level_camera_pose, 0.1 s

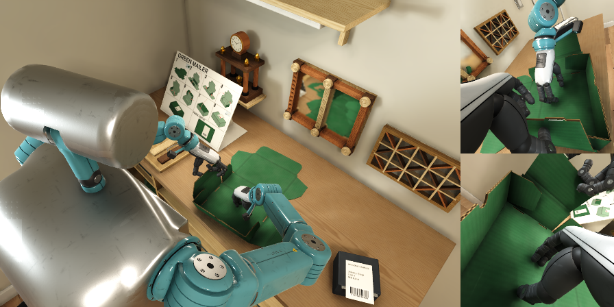R 46 983 649, 0 100 0, -57 0 82, 45, tips 16 13 124, 21 71 125, 4 74 125. L -71 877 711, 3 98 -21, -100 4 5, 30, tips 16 -16 107, 16 -78 107, 7 -44 74. Base. Camera 1000, 0 73 69, 100 0 0
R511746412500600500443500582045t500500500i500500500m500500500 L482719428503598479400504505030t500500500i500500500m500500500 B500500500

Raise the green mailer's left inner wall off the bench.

R512750411500600500443500582030t499508500i500501501 L484717429505596472401502490029t501499500m499501500
